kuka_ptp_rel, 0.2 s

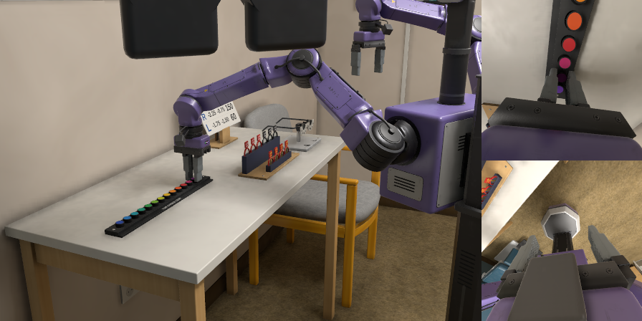R joints 149 24 70 84 95 130 -170, 416 -81 1094, 0 0 -100, 0 -100 0, 94. L joints 130 2 -47 77 59 -80 -89, 516 517 829, 0 0 -100, 86 50 0, 19. Torso joints 558. Base. Camera -726 1169 1309, 80 -53 -30, -56 -83 -2

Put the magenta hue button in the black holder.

L: PTP_REL {A1 0.09, A2 -0.13, A3 0.05, A4 0.20, A5 -0.01, A6 0.07, A7 -0.03}
L: GRIP(31.5)
